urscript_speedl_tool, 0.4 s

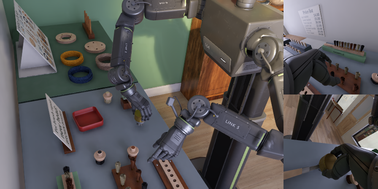R 39 786 895, -1 100 0, 91 1 -40, 44, tips 13 13 104, 19 69 105, 3 70 105, -11 63 102, -23 64 92. L 74 677 595, -52 84 16, 30 0 95, 33, tips 13 -8 105, 13 -71 106, 5 -37 62, -9 -33 55, -18 -33 50. Base. Camera 1707, 3 60 80, 100 -6 0

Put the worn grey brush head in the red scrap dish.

speedl(in_tool([-0.003, 0.001, -0.001, 0.01, 0.00, -2.08]), a=5) # right
rq_move(164) # right
set_thumb([0.000, 0.000, 0.000]) # right
set_index([0.000, 0.000, 0.000]) # right
set_middle([0.000, 0.000, 0.000]) # right
set_ring([0.000, 0.000, 0.000]) # right
set_little([0.000, 0.000, 0.000]) # right
speedl(in_tool([-0.001, -0.002, 0.000, 0.00, 0.00, 0.00]), a=5) # left
rq_move(152) # left
set_thumb([0.000, 0.000, 0.000]) # left
set_index([0.000, 0.000, 0.000]) # left
set_middle([0.000, 0.000, 0.000]) # left
set_ring([0.000, 0.000, 0.000]) # left
set_little([0.000, 0.000, 0.000]) # left
set_base([0.000, 0.000, 0.000])
